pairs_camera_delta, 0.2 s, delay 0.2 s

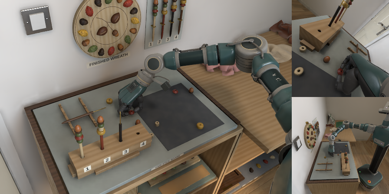R -59 65 1077, -5 74 67, -85 31 -42, 11, tips 17 27 106, 18 64 108, 6 43 74, -10 40 66, -22 40 59. Base. Camera 785, 5 -74 -67

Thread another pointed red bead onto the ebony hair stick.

position x=+0 y=+0 z=+0 grip=-3 thumb thumb_x=+0 thumb_y=+2 thumb_z=-1 index index_x=+1 index_y=-3 index_z=-2 middle middle_x=+0 middle_y=+0 middle_z=-3 ring ring_x=+0 ring_y=+0 ring_z=-3 little little_x=+1 little_y=+0 little_z=-3 | base forward=+0 left=+0 turn_left=+0.0
